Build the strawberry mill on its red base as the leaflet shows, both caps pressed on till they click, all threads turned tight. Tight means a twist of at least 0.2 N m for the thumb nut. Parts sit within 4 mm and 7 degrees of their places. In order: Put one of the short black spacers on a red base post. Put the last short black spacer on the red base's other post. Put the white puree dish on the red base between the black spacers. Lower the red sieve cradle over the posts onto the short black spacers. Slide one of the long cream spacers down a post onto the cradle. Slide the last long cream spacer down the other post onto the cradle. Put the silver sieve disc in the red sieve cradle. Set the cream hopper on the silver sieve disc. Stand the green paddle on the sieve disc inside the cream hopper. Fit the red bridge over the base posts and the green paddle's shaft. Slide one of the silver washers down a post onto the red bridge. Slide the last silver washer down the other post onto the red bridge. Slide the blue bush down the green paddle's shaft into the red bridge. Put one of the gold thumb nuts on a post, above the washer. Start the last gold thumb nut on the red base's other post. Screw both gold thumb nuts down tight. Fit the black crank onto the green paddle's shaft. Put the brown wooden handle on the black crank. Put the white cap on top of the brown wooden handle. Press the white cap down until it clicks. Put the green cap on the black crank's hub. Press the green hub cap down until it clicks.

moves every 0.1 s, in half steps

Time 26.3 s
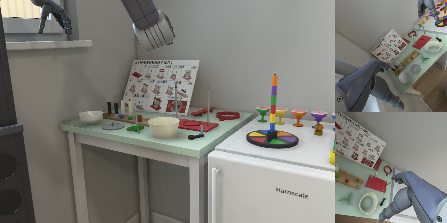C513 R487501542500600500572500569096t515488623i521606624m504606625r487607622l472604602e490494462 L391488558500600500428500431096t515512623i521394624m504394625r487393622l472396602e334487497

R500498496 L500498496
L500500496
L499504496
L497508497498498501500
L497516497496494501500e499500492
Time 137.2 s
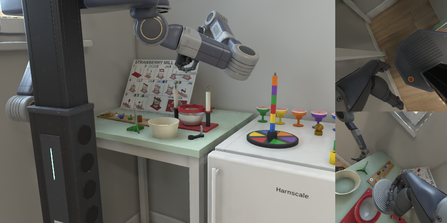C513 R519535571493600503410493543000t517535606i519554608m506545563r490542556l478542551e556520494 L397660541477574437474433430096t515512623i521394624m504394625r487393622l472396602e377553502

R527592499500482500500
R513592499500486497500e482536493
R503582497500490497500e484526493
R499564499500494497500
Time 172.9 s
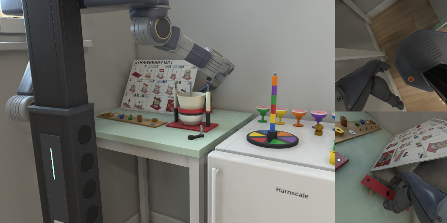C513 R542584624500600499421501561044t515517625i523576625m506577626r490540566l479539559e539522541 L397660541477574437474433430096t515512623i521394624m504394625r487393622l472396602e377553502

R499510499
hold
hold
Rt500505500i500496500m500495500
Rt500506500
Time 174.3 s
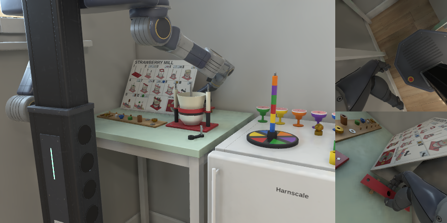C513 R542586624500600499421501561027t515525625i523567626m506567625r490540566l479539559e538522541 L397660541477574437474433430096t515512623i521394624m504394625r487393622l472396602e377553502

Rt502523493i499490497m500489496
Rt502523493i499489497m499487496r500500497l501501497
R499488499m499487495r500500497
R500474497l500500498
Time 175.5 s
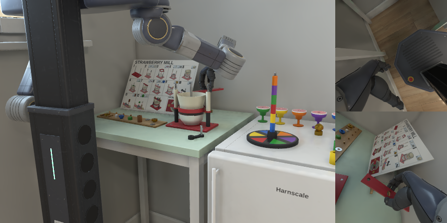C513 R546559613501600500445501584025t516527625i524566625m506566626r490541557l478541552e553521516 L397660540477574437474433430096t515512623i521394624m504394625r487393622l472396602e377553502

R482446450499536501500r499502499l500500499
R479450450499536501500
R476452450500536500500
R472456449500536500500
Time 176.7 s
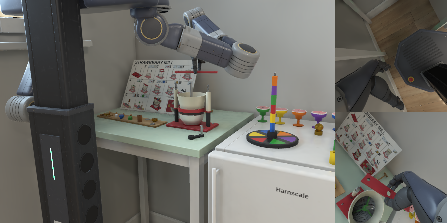C513 R529531578500600500529500596025t516527625i524566625m506566626r489543556l478542551e558517494 L397660541476574437474433430096t515512623i521394624m504394625r487393622l472396602e377553502

R472488457500534500500
R475500463500532500500e506484509
R482514476499526501500e506478506
R490524487497520500500e507476501
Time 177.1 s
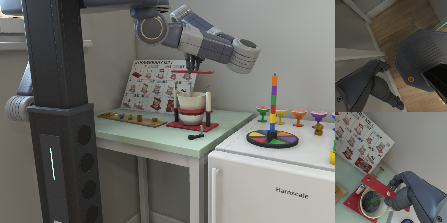C513 R524532571500600500551500586025t516527625i524566625m506566626r489543556l478542551e559513495 L397660541477574437474433430096t515512623i521394624m504394625r487393622l472396602e377553502

R494524494e504488496
R497518497500504500500e499502493
hold
R499502499
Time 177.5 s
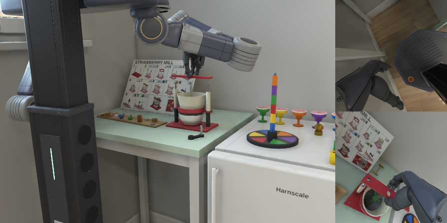C513 R524536570500600499556501583025t516527625i524566625m506566626r489543556l478542551e559512494 L397660541476574437474433430096t515512623i521394624m504394625r487393622l472396602e377553502

hold
hold
hold
R497510500501498499500
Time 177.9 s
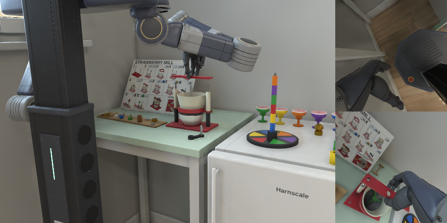C513 R524537570500600499555500583025t516527625i524566625m506566626r489543556l478542551e559513494 L397660541477574437474433430096t515512623i521394624m504394625r487393622l472396602e377553502

R497520500503496497500
R497524500
R499522499501498499500
R497518500
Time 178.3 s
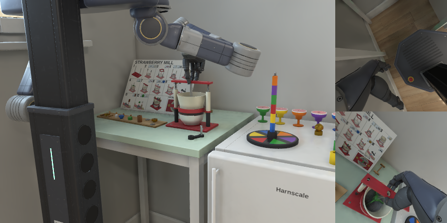C513 R524542570501600501553499585025t516527625i524566625m506566626r489543556l478542551e558516491 L397660541477574437474433430096t515512623i521394624m504394625r487393622l472396602e377553502

R497516497
R499524499
R499530499e494512489
R497526497e496508490
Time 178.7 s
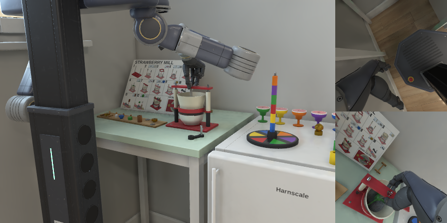C513 R524548570501600500553499585025t516527625i524566625m506566626r489543556l478542551e556519489 L397660541477574437474433430096t515512623i521394624m504394625r487393622l472396602e377553502

R497518497
R497508500
R497502500
hold
hold
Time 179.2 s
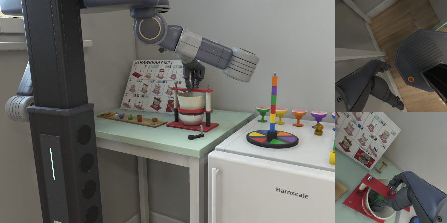C513 R524550570501600501553499585025t516527625i524566625m506566626r489543556l478542551e556520488 L397660541477574437474433430096t515512623i521394624m504394625r487393622l472396602e377553502

R499500499t501512498i499495499m500493498
Rt500499500i500499500m500499500
Rt500499500i500502500m500502500
Rt500498500i500503500m500503500
Rt500497500i500504500m500504500
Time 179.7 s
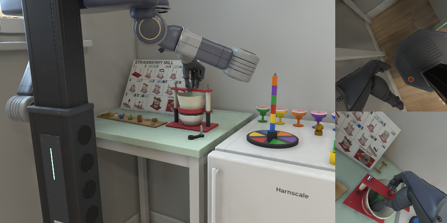C513 R524550570501600501553499585029t516524625i524569626m506568626r489543556l478542551e556520488 L397660541477574437474433430096t515512623i521394624m504394625r487393622l472396602e377554502

Rt500493500i500507500m500507500r500499502l500499501
Rt500492500i500507500m500508500r501496504l501498505
Rt500495500r500499505l501499504
Rr500499503l501498504
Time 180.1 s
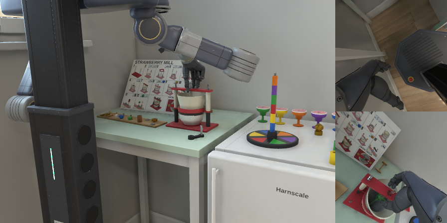C513 R524550570501600501553499585044t516517625i524576626m507577626r490540559l478540554e556520488 L397660541477574437474433430096t515512623i521394624m504394625r487393622l472396602e377554502

Rr500501504l501499504
Rl501499504
Rr500501503l500501503
Rr500500502l500500501
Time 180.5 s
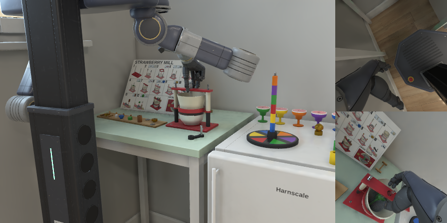C513 R524550570501600501553499585046t516516625i524577626m507577626r490542564l479539559e556520488 L397660541477574437474433430096t515512623i521394624m504394625r487393622l472396602e377554502

R499498499l500500501
R499482499r500499501
R497454500500496500500r500499501
R491436517500488500500
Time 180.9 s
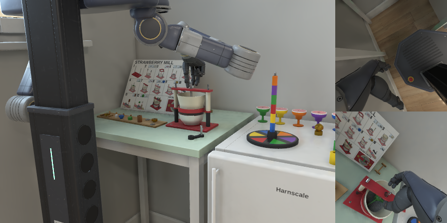C513 R523543571501600501551499586046t516516625i524577626m507577626r490540565l478539560e557518489 L397660541477574437474433430096t515512623i521394624m504394625r487393622l472396602e377554502

R484432547499478499500e519454560
R477436573497472500500r500500501e515452581
R472448589499470501500e505458585
R470460595501468501500e495468581
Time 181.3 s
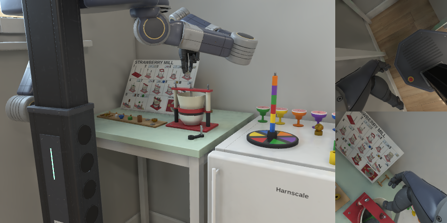C513 R519532585501600499535500594046t516516625i524577626m507577626r490540566l478539560e559508506 L397660541476574437474433430096t515512623i521394624m504394625r487393622l472396602e377553502

R470468595501468501500e488472579
R471480590500470500500
R474492585500470500500
R480512568501472501500
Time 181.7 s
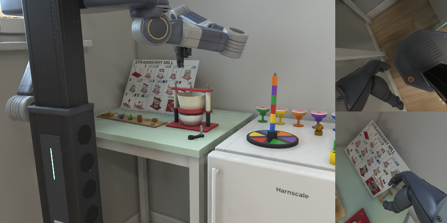C513 R513527608500600499508501600046t516516625i524577626m507577626r490540566l478539560e556504523 L397660541477574437474433430096t515512623i521394624m504394625r487393622l472396602e377553502

R488534540503480500500
R494536514503488500500
R499518501
hold
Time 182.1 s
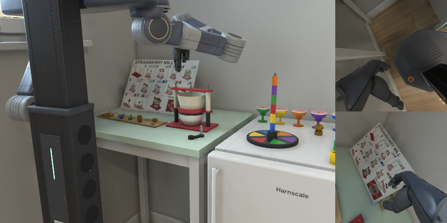C513 R512533611500600500500500600046t516516625i524577626m507577626r490540566l478539560e554508525 L397660541477574437474433430096t515512623i521394624m504394625r487393622l472396602e377553502

hold
hold
R499496499 L499496499
R499484499e501480499 L499486499e500486500
R499470499e501464499 L499472499e500470503
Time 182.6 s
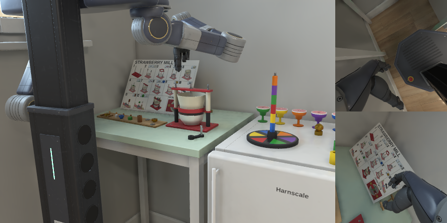C513 R512532611500600500501500600046t516516625i524577626m507577626r490540566l478539560e555506524 L396659540476574437474433431096t515512623i521394624m504394625r487393622l472396602e377552501

R500458497e500458500 L500458500e500460503
R499450496e500456503 L500450500e500456497
R499450499e500454503 L499450499e499456496
R497454500e499456504 L499454499e499458499
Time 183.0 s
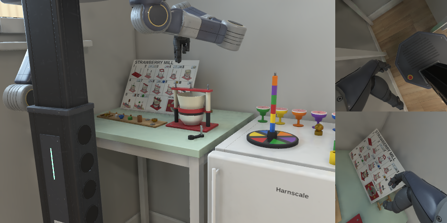C513 R512521611500600500501500600046t516516625i524577626m507577626r490540566l478539560e555496525 L397648541477574437474433430096t515512623i521394624m504394625r487393622l472396602e377542501

R499458499e499460501 L499460499e501460501
R499458499e499460501 L500460500e501460501
R499458499e499458501 L500458500e501460501
R497458497e499458501 L500458500e499460501
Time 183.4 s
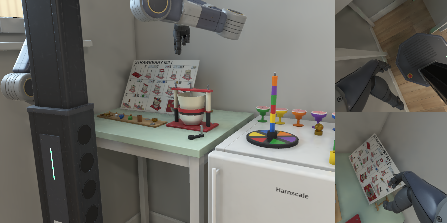C513 R512512612500600500501500600046t516516625i524577626m507577626r490540566l478539560e555487525 L397639541477574437474433430096t515512623i521394624m504394625r487393622l472396602e377533501

R497460497e500460500 L499462499e500462503
R499464499e500462500 L499466499e501462504
R499472499e499468499 L499474499e504466507
R500486497 L499486499e503482506
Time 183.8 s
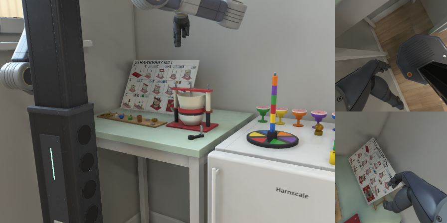C513 R512505612500600500501500600046t516516625i524577626m507577626r490540566l478539560e555479524 L397632541477574437474433430096t515512623i521394624m504394625r487393622l472396602e377525501

hold
hold
hold
hold
hold
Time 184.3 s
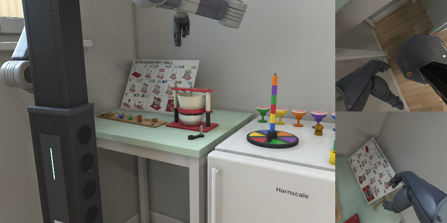C513 R512504611500600500501500600046t516516625i524577626m507577626r490540566l478539560e555478524 L397631541477574437474433430096t515512623i521394624m504394625r487393622l472396602e377524502

B495497498
B485489493
B473481487
B463474483
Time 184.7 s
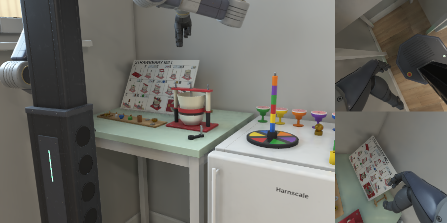C513 R515505604500600499503501600046t516516625i524577626m507577626r490540566l478539560e556478514 L398631535475574437472433432096t515512623i521394624m504394625r487393622l472396602e378524495

B456469480
B454467479
B455469479
B460472481
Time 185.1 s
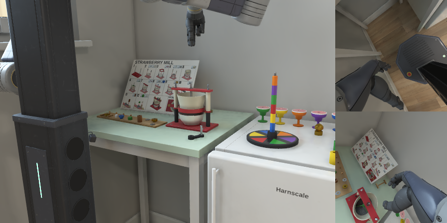C513 R526503571500600501509499600046t516516625i524577626m507577626r490540566l478539560e561478482 L405631511471575440468433433096t515512623i521394624m504394625r487393622l472396602e382524474

B468478485
L498502506 B478485490
B490493495
hold
